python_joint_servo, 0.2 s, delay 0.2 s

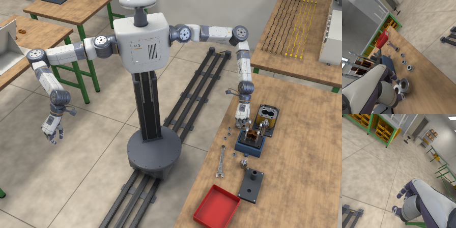R joints 75 90 -79 112 52 -76 78, 474 -530 218, 0 0 -100, 65 -76 0, 12, tips 15 28 124, 15 66 125, 6 43 74, -10 40 66, -22 39 60. L joints 24 81 -55 95 96 -21 -43, 479 465 21, 15 14 -98, -78 62 -2, 11, tips 15 -29 124, 15 -64 125, 6 -45 63, -10 -43 56, -22 -42 51. Torso joints 815. Base. Camera 1525 -187 1372, -67 15 -73, 25 97 -3
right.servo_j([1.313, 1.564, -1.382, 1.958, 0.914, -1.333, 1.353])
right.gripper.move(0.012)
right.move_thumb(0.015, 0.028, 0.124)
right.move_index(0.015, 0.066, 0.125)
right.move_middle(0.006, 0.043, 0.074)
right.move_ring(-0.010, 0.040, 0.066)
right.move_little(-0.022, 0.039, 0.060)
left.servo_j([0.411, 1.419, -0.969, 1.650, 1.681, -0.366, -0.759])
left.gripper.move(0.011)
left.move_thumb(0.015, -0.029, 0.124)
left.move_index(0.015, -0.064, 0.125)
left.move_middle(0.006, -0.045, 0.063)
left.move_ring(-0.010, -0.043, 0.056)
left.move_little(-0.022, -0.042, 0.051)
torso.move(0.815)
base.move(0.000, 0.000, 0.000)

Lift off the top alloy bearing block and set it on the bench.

right.move_index(0.015, 0.065, 0.125)
right.move_ring(-0.010, 0.040, 0.065)
right.move_little(-0.021, 0.039, 0.060)
left.servo_j([0.411, 1.418, -0.969, 1.649, 1.680, -0.366, -0.759])
left.gripper.move(0.018)
left.move_thumb(0.015, -0.024, 0.124)
left.move_index(0.015, -0.069, 0.125)
left.move_little(-0.021, -0.042, 0.051)
